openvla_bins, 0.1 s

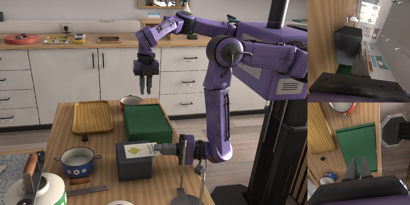R -34 -48 1080, -3 91 42, 98 -6 20, 16. L 13 158 913, -100 -3 -1, 3 -91 -42, 0. Base. Camera 603, 3 -91 -42

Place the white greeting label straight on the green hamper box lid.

128 128 128 128 128 128 32 128 128 128 128 128 128 3 128 128 128
